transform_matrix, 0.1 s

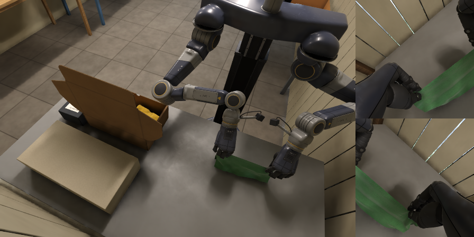R 435 40 897, 2 5 -100, 99 16 3, 0, tips 15 40 124, 21 51 126, 2 48 124, -13 47 122, -28 49 109. L 431 221 896, 2 -5 -100, -99 11 -3, 0, tips 15 -40 125, 22 -51 126, 5 -50 126, -12 -47 122, -28 -49 110. Base. Camera 858 -24 1642, -55 -21 -81, -40 92 4
right matrix: -0.157 0.987 0.022 0.435 0.987 0.155 0.050 0.040 0.046 0.030 -0.998 0.897; gripper: 0.000; thumb: 0.015 0.040 0.124; index: 0.021 0.051 0.126; middle: 0.002 0.048 0.124; ring: -0.013 0.047 0.122; little: -0.028 0.049 0.109
left matrix: -0.116 -0.993 0.019 0.431 -0.992 0.115 -0.055 0.221 0.052 -0.025 -0.998 0.896; gripper: 0.000; thumb: 0.015 -0.040 0.125; index: 0.022 -0.051 0.126; middle: 0.005 -0.050 0.126; ring: -0.012 -0.047 0.122; little: -0.028 -0.049 0.110
base: 0.000 0.000 0.000

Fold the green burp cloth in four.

right matrix: -0.150 0.988 0.044 0.447 0.987 0.147 0.057 0.040 0.050 0.052 -0.997 0.914; thumb: 0.020 0.076 0.104; index: 0.018 0.028 0.114; middle: 0.005 0.039 0.119
left matrix: -0.116 -0.993 0.038 0.445 -0.992 0.114 -0.056 0.222 0.052 -0.044 -0.998 0.913; thumb: 0.020 -0.077 0.105; index: 0.019 -0.028 0.114; middle: 0.005 -0.038 0.119; ring: -0.012 -0.048 0.122; little: -0.027 -0.050 0.110
